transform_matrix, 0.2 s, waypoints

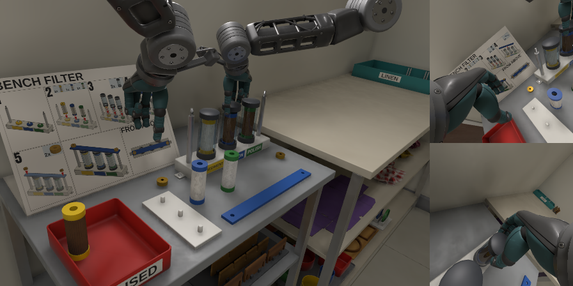R 261 -63 172, 2 -1 -100, 41 -91 2, 55, tips 15 9 125, 24 79 125, 6 79 126, -10 40 66. L 176 283 217, 0 0 -100, -98 18 0, 54, tips 15 -13 125, 24 -81 126, 6 -81 126, -10 -40 66. Base. Camera -324 630 487, 61 -66 -44, -70 -71 9
right matrix: 0.913 0.407 0.016 0.261 0.407 -0.913 -0.010 -0.063 0.011 0.015 -1.000 0.172; gripper: 0.055; thumb: 0.015 0.009 0.125; index: 0.024 0.079 0.125; middle: 0.006 0.079 0.126; ring: -0.010 0.040 0.066
left matrix: -0.176 -0.984 0.002 0.176 -0.984 0.176 -0.005 0.283 0.005 -0.002 -1.000 0.217; gripper: 0.054; thumb: 0.015 -0.013 0.125; index: 0.024 -0.081 0.126; middle: 0.006 -0.081 0.126; ring: -0.010 -0.040 0.066
base: 0.000 0.000 0.000

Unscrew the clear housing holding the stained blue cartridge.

right matrix: 0.635 0.773 0.010 0.262 0.773 -0.635 -0.005 -0.063 0.003 0.011 -1.000 0.172; gripper: 0.035; thumb: 0.017 0.045 0.117; index: 0.022 0.064 0.123; middle: 0.006 0.064 0.121; ring: -0.010 0.040 0.063
left matrix: -0.176 -0.984 0.001 0.176 -0.984 0.176 -0.005 0.283 0.005 -0.002 -1.000 0.217; thumb: 0.015 -0.012 0.125; ring: -0.010 -0.041 0.066
